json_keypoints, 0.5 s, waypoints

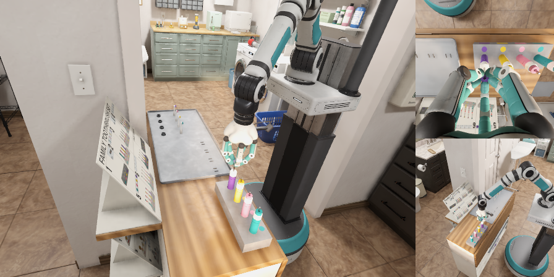R 547 321 166, 0 0 -100, 85 52 0, 14, tips 0 -15 147, 15 -5 146, 9 11 147, -9 12 146, -15 -5 147. Base. Camera 902 851 632, -35 -77 -53, -93 37 9
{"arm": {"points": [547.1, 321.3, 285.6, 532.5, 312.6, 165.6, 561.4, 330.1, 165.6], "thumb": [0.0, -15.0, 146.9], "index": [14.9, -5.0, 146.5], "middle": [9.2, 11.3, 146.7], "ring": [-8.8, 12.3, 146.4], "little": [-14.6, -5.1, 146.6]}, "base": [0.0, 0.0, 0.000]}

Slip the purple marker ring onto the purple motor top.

{"arm": {"points": [546.8, 320.6, 283.1, 537.8, 315.1, 163.2, 555.2, 325.7, 163.1], "thumb": [0.0, -10.1, 144.7], "index": [9.0, -2.7, 143.8], "middle": [5.3, 6.8, 143.9], "ring": [-5.4, 8.0, 143.8], "little": [-8.9, -4.5, 143.7]}, "base": [-0.2, -0.2, 0.000]}
